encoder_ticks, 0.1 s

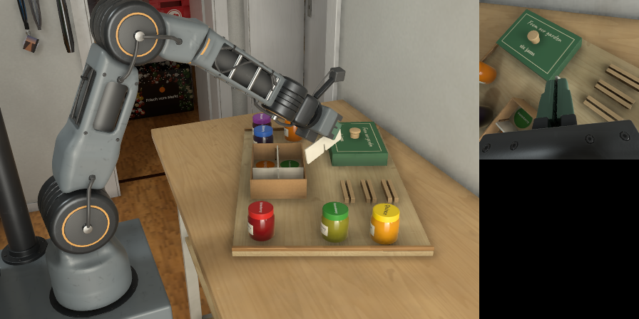R joints -9 18 110 86 10 87, 612 119 136, 74 29 -61, 36 -93 -1, 2. Torso joints 398. Camera 77 -798 613, 29 84 -46, 94 -35 -4
1947,2251,3299,3030,2161,3037,2,398

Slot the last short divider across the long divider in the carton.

1886,2229,3327,3142,2033,3038,0,398
